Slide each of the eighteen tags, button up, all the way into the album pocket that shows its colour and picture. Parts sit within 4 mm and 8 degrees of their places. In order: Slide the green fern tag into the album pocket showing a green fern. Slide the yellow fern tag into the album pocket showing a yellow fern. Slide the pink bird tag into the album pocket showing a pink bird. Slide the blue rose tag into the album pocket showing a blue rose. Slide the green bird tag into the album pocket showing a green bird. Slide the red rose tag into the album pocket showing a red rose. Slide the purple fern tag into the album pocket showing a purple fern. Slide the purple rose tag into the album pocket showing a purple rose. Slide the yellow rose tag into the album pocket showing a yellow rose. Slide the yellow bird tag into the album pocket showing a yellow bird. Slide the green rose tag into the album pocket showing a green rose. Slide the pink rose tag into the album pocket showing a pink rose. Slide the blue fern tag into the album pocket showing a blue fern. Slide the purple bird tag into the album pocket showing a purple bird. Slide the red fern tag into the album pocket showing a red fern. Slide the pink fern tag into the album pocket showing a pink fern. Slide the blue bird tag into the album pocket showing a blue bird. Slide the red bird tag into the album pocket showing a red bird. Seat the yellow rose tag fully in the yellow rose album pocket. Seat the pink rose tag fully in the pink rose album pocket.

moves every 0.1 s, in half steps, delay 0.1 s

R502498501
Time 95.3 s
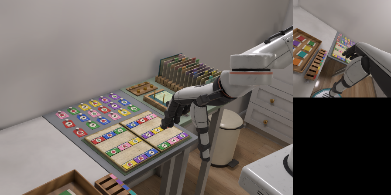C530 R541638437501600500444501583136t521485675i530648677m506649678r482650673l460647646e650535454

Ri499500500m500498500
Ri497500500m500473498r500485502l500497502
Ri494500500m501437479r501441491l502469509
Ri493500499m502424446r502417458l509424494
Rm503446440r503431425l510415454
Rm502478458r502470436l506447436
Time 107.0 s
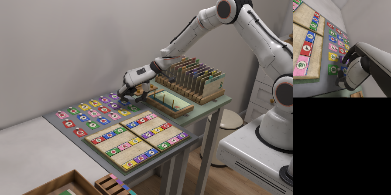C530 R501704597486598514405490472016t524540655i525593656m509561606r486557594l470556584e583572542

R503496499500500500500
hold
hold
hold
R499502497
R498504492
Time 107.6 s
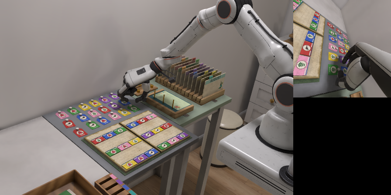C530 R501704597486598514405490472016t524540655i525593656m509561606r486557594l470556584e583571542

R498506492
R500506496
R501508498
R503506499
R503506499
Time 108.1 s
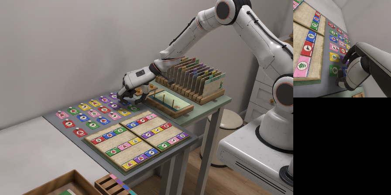C530 R501706596486598514405490472016t524540655i525593656m509561606r486557594l470556584e583573542

R503508499
R500508500
R500506500
R501506498
R501506498
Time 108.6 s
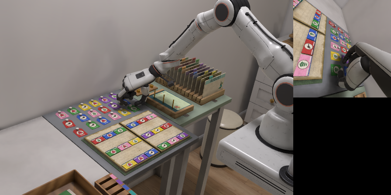C530 R501709596486598514405490471016t524540655i525593656m509561606r486557594l470556584e582574543

R503508499
R503508499
R503508499
R501498498
hold
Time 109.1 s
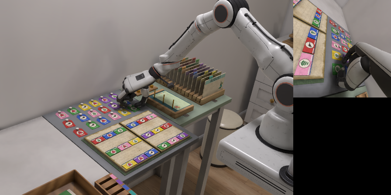C530 R501710596486598514405490472016t524540654i525593656m509561606r486557594l470556584e582575543

hold
hold
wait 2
R502496505t500503500i500498500
R501496510t500506500i500495500
R501496507
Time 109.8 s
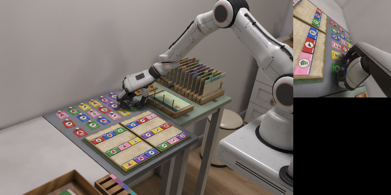C530 R501710597486598514405490471014t524542655i525592656m509561606r486557594l470556584e582575543

Ri500495500
Ri500495500
Rt500501500i501495500
R500498500t500502500i501495500
Rt500503500i501495500
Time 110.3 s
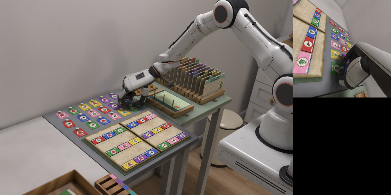C530 R501710597486598514405490472005t524547655i525585657m509561605r486557594l470556584e582576544

Rt500504500i500495500
Rt500504500i500495500
Rt500504500i500495500
Rt500504500i501495500
Rt500500499i500499499
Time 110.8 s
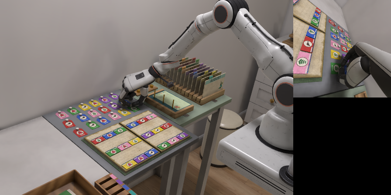C530 R501710597486598514405490472000t524551655i526579658m509561605r486557594l470556584e582576544

Rt501504497i501495496m500501498r500500498l500500499
Rt501509495i501491494m500500495r500500496l501500496
R503496499t501512494i502488493r500500496
R501490498m500500495r500500496l501501496
R499482497t502513494m500500495r500500496l501501496
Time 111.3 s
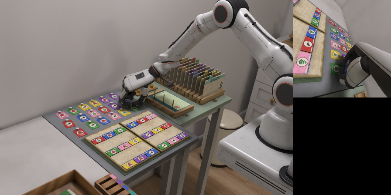C530 R501710597486598514405490472000t524551655i526578657m509561601r486557590l470556581e582576544

R497470489t502509496i502491496r500501496
R494460478501500503500t501506497i501494497m500500496r500501496l500501497
R484460459t501507497m500500496r500501496l500501497
R473468440502502501500t501506497m500500496r500501496l500501497
R464480424504502502500t501507497i501493497m500500496r500501497l500501497
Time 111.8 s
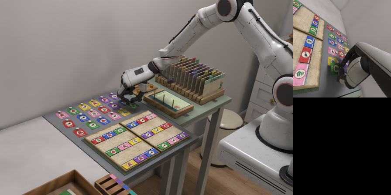C530 R499702593484598514405489472000t524551655i526578657m509562594r486557584l470558576e582569540

R460488415t501509496i501492496m500501497r499501497
R459494412503500504500t501510495i502491495r499502498l500501498
R459498412503502504500t501511495i502490495m500502498
R460500410503502504500t501512494i502489494r500502499
R462502415503502504500t502513494i502488493r500502499
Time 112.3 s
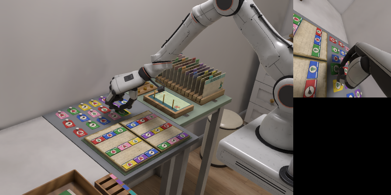C530 R488699570483597517404488473000t524551655i526578657m509563590r486559580l469559572e577561527

R468508428
R479516447501500503500
R487520470t502511495i502490495
R496518486t502510495i502491495
Rt501506497i501494497
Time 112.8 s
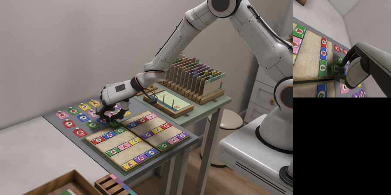C530 R480704554482596519404487474000t524551655i526578657m509564589r486561579l469559572e571560520

R503500499
hold
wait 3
R504498502
hold
R502498501
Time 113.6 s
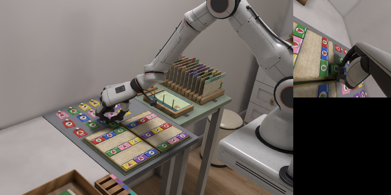C530 R480704553481596519404486474000t524551655i526578657m509564589r486561579l469559572e570561520

hold
hold
R504504497500504500500
R506508494501508498500
R507508492501506498500
R507502490t501507497
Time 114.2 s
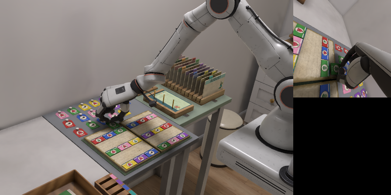C530 R480706553482596520404487477000t524551655i526578657m509564589r486561579l469559572e569561520

R512498491i501493496
R514498487498500499500
R515500485496500498500
R516500484497500496500
R515498485497500496500
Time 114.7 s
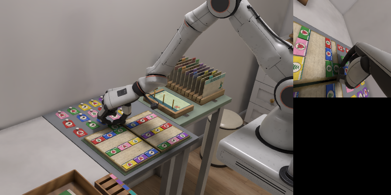C530 R483706550484597519403488478000t524551655i526578657m509564589r486561579l469559572e570560519

R513498489
R508500493498500499500
R506500497498500499500
hold
hold
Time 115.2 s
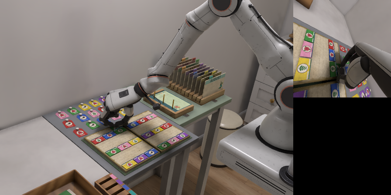C530 R485707547485597517403489478000t524551655i526578657m509564589r486561579l469559572e570559518

hold
R503496499t501504498i501497498
Rt499500500i500499500
R503496499t500499500i500501500
R502494501t500498500i500502500
R502486505t500497500i499503500
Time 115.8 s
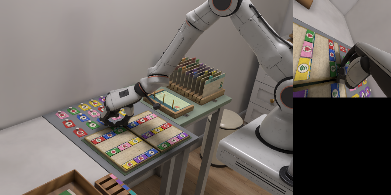C530 R486706547486597517403490478000t524551655i526578657m509564589r486561579l469559572e571558518

R504478514t500497500i499506500m500498507r500498506l501498505
R507476533498498499500t500499500m500497510r500498505l500498504
R511480556m500499512r500497510l501498508
R513486580498496499500t500501500m500498506r500499506l500499504
R516492593i500500499m500499504r500500505
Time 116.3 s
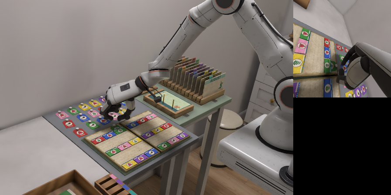C530 R486702554486598517403490477004t524548655i525585657m509561599r486558586l469557577e574557520

R516496600497496501500m500500503r500500503l500500502
R515502594497494501500r500500503
R512512586500496500500m499501502l501500502
R511522572500496500500m499501502r500499502l501500502
R508530548l501500502
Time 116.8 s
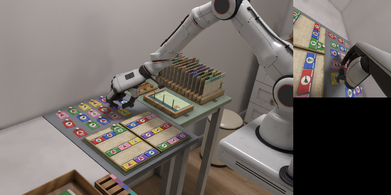C530 R489702580485598514404489473003t524548655i525585656m509561604r486558592l469556582e577566533

R505532528
R503524511l500499502
R501514503
R501506498
hold
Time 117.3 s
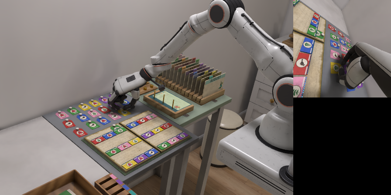C530 R490710587485598513405489472004t524548655i525586657m509561605r486557594l470555585e576575539

hold
hold
hold
Rt500503500i500497500
Rt500505499i500495500
R501498498t500505500
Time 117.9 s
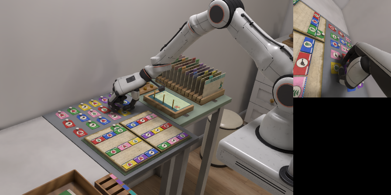C530 R490710587485598514405489472002t524550655i525585657m509561605r486557594l469555585e576575539

Ri501495500
Rt500503500i501495500
Rt500499500i501498500
Rt501503497i501496497m500500499r500500499l501500499
Rt501508495i501492495m500500496r500500496l501501496
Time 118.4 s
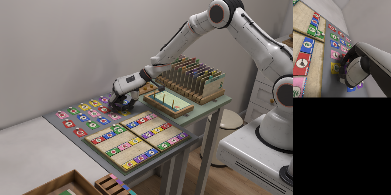C530 R490710587485598514405489472000t524553655i526581658m509561605r486557594l469555585e576575539

R500496500t502512494i502489494m500500495
R501488498m500500495r500500496l501501496
R502480496t501511495i501490495m500500495r500500496l501501496
R504470489t501507497i500494497m501500496r500500496
R504462475t501506497i500495497m501500496r500501496l500501497
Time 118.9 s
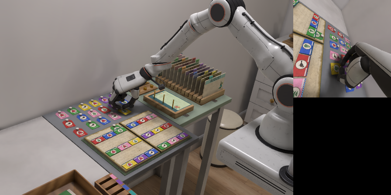C530 R490707587485598514405489472000t524553655i526580657m509562597r486557587l470557579e577573538

R506460451502500501500i501494497m500500496r500501496l500501497
R510468431504500502500t501508496i501493496m500500496r499501496l500501497
R513482414504500502500t502509496i502492496m500501496r499501496l500501497
R512490402501500503500t502510495i502491495m500501497l500501497
R513496400501502503500t502511494i502489494m500502498r500502498l500501498
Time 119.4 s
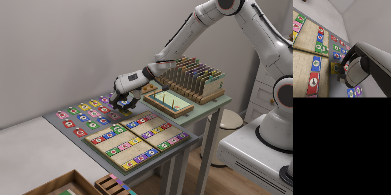C530 R492700572483597516405488472000t524553655i526580657m509562592r486558582l470558574e579560529

R514498398503502504500t502512494i502488494m500501498
R515502397m500501499r500502499
R514504403502500501500r499502499
R511510422502500501500
R507516440
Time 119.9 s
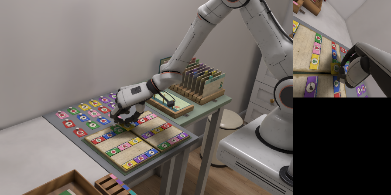C530 R496700545482596519405487473000t524553655i526580657m509564589r486560580l469559572e578551517

R505520466
R504520484
R503512495499500502500
hold
hold
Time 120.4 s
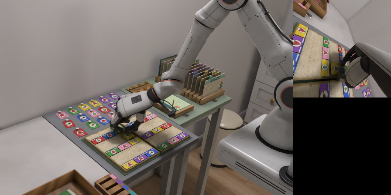C530 R496705537481596519405487473000t524553655i526580657m509564589r485561580l469559572e575552514

hold
R502502501499506497500
R502506501498512495500
R505504496499510497500
R509500491
R513498489498500499500
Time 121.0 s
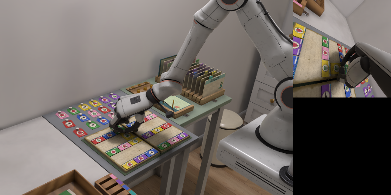C530 R497706536484597519403489479000t524553655i526580657m509564589r485561580l469559572e574552513

R516500488
R516500488497500496500
R515498485497500496500
R515498485496500498500
R513500489496500498500
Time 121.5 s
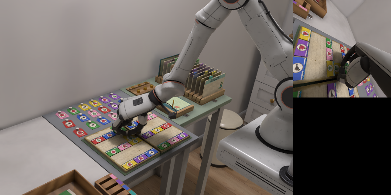C530 R500706533486597518403490479000t524553655i526580657m509564589r485561580l469559572e575551512

R508498493
R505498496
hold
hold
Rt501506497i500494497
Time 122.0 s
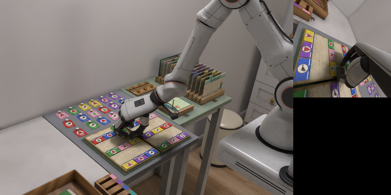C530 R502706531487598516403491479000t524553655i526580657m509564589r485561580l469559572e575551512

R504496500t499500500i500499500
Rt500499500i500501500
R502494501t500498500i500502500
R500486504t500497500i500503500
R496478511t500496500i499504500m500498507r500497504l500500503
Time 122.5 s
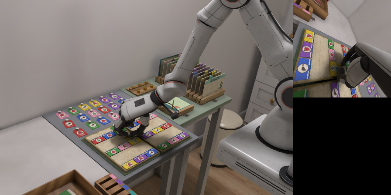C530 R502706531487598516403491479000t524552655i526581657m509564589r485561580l469559572e575550512

R487476532500498500500m500497510r500497509l501497507
R479480552m500498511r500500507l500498505
R471486571498496499500m499500508r500499504l501498507
R464492583m499502505r500500503l501499505
R463496589499496502500i500500499m500500503r500500503l501498504
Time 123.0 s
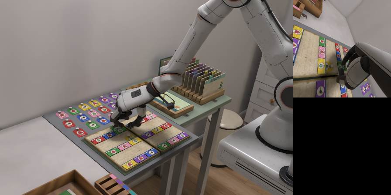C530 R497701542487598516403491477004t524548655i525585657m509561601r486559588l469557579e577551515

R462498591499494502500m500500503r500500503l501500502
R462498591t500501500m500500502r500500503l501500502
R462500586501496503500
R467510578501496503500r500499502
R473522567501496503500
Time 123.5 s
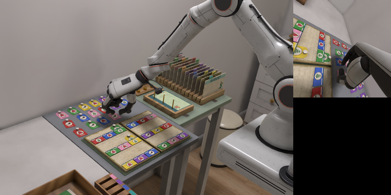C530 R486702566486598514404491473004t524549655i525585657m509561605r486558592l470556585e574562527

R481530544
R489530524
R496524507
R499514502
R501506498
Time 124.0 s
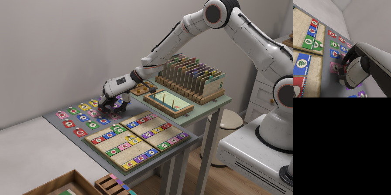C530 R481709577486598513405490471003t524549655i525585657m509561605r486557594l470556585e571574534

hold
hold
hold
hold
Rt500503500i500497500
Rt500505500i500495500
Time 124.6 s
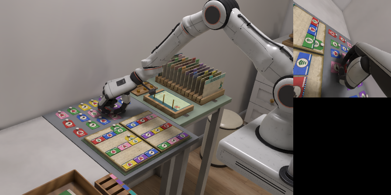C530 R480710577485598514405490472003t524549655i525585657m509561605r486557594l470556585e571574534

R501498498
Rt500504500i500495500
Rt500503500i500495500
Rt500499499i500499499
Rt501504497i501495497m500500498r500500498l500500498
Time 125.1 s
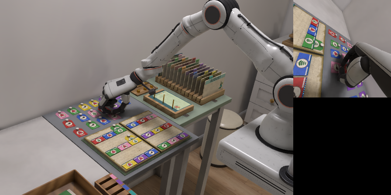C530 R480710577485598514405489472000t524553656i526581658m509561605r486557594l470556585e571574534

Rt502508495i502491495m500500495r500500496l500500496
R503496499t502512494i502489494r500500496l501500496
R503490499m500500495r500500496l501501496
R505480498i502488494m500500496r500500496l501501496
R513468493m500500496r500501496
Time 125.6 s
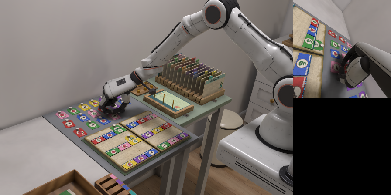C530 R480709577485598514405489472000t525553655i526580657m509562599r486557588l470556580e571574533

R524460486500498500500t501513494m500500496r500501496l500501497
R543462471502498501500m500500496r500501496l500501497
R563468459502496501500m500500496r500501496l500501497
R579480452502496501500m500501496l500501497
R588492448501496503500r499502498
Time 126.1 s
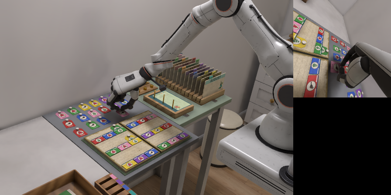C530 R491700570484597515405489470000t525553655i526580657m509562592r486558582l469558575e577562529

R591500442m500502498r499502498l500501498
R592500440502496501500
R592500440m500501499r500502499
R591502442500496500500
R591502442500496500500
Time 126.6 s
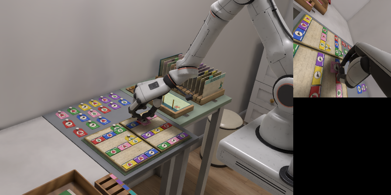C530 R516699555481597517407487467000t525553655i526580657m509564589r486560580l469559572e587550524

R587504445502496501500
R576512452
R556518464
R532522479499498497500
R517522489
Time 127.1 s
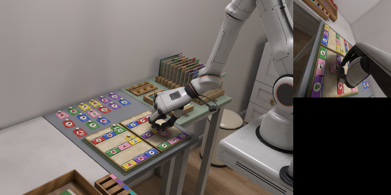C530 R534702543479596518408486464000t525553655i526580657m509564589r486561580l469559572e595545523

R507514495
hold
hold
hold
R499504502499500497500
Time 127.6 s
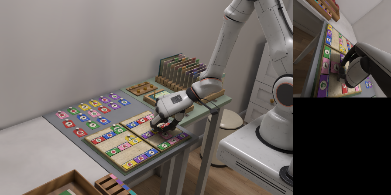C530 R536705542480596518408487464000t524553655i526580657m509564589r486561580l469559572e594547525

R501508503500500496500
R504506497
R507500492
R511500488
R514500487498500499500
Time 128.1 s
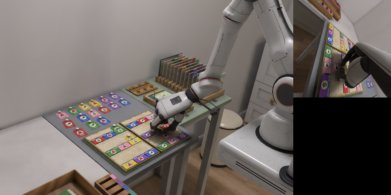C530 R536706541482597518407489464000t524553655i526580657m509564589r486561580l469559572e593547525

R517500486496500498500
R517500486496500498500
R514500487497500496500
R511500488
R507500490498500499500
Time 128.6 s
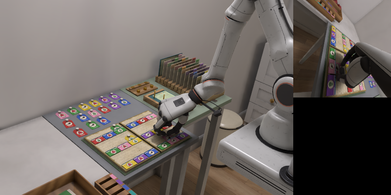C530 R540706538484597516407490464000t524553655i526580657m509564589r486561580l469559572e594546525

R506498494498500499500
R503498499
hold
hold
hold
R503498499t500506497i501494497
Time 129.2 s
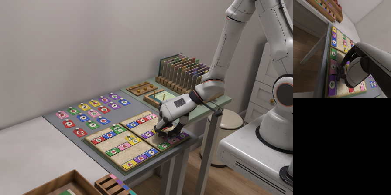C530 R541706537485598515407491464000t524553655i526580657m509564589r486561580l469559572e594546525

R503496499t500499500i500499500
Ri500501500
R500496500t500498500i500502500
R495488502t500497500i499503500
R485480506t500496500i499504500m500498507r500497504l501498505
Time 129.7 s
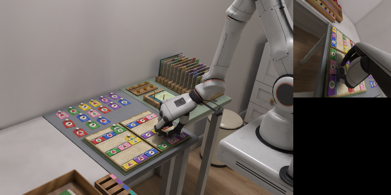C530 R541706537485598515407491464000t524552655i526581657m509564589r486561580l469559572e595545524

R468478512m500499508r500497509l500498504
R446480521i500502499m500500508r500497509l501497508
R422486530498502499500m500500503r500499503l501499505
R410492535497504501500m500500503r500500503l501500504
R404496539499504502500m500500503r500500503l500500502
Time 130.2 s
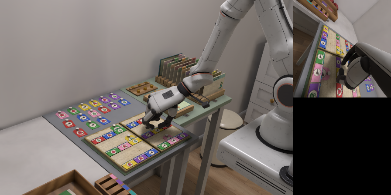C530 R526701543486598514407491465005t524548655i525585657m509563598r486557588l469556580e592545521

R404496539l500500503
R404498539501502503500m500500503r500500503
R404498539501504503500m499500503r500500503l501500502
R404498539i500499500m499500503r500500502l501499501
R406496540501504503500m500500503
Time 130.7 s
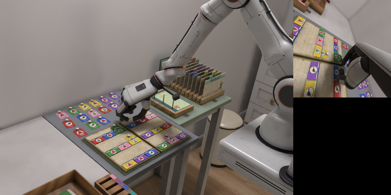C530 R500701553486598514406491468005t524548655i525586657m509562603r486557593l470556584e581553522

R404496539
R406500540501504503500
R416510534
R429520530500502504500
R452530522500502504500
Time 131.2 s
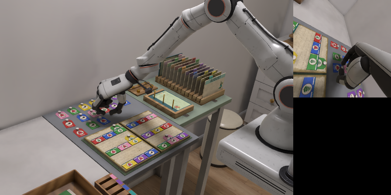C530 R477702563487598514405491471004t524548655i525585657m509562605r486557594l470555584e570565525

R474532513
R491526504
R499518502
hold
hold
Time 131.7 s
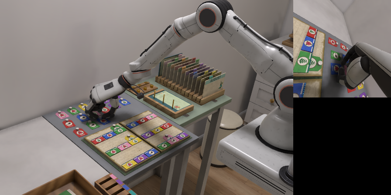C530 R469710566486598514405490471004t524548655i525585657m509562605r486557594l470555584e565575527

hold
hold
Rt500505499i500495500
hold
Rt500505500i501495500
Rt500503500i501495500
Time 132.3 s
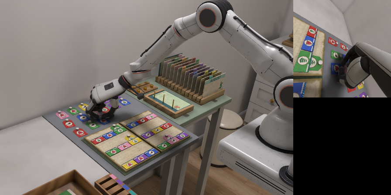C530 R469710566485598514405489471001t524550655i525583657m509562605r486557594l470555584e565575527

R502498501t500498500i500499500
Rt501502498i501496497m500500499r500500499l500500499
Rt501508496i501492495m500499495r500500496l501500496
Rt502511495i502489494
R503494499t501511495m500500495r500500496l501501496
